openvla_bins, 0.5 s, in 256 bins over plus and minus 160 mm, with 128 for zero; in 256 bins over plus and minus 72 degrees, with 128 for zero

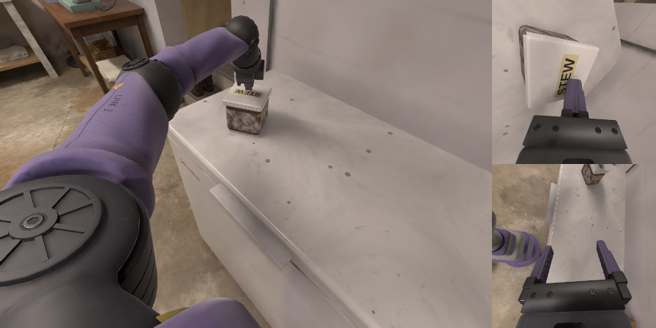R 221 30 128, -37 -4 93, 54 -82 18, 68. L 7 -208 605, 8 18 98, 12 -98 17, 0. Camera 431, 0 -68 -74

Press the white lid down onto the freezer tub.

127 129 127 128 128 128 255 116 135 59 128 128 128 253
